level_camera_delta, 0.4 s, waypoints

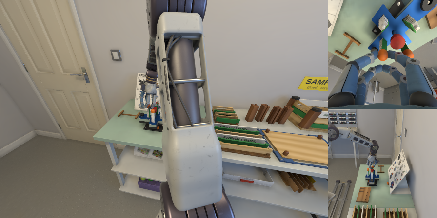R -109 352 623, -24 97 -9, 57 6 -82, 14, tips 19 -13 147, 18 17 146, -18 5 143, -18 -5 143. Base. Head -52 31. Camera 511, 0 51 86, 100 0 0

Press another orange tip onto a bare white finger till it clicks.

R499513500500500500486t499517492i500474489m500485492r500515492 B500500500
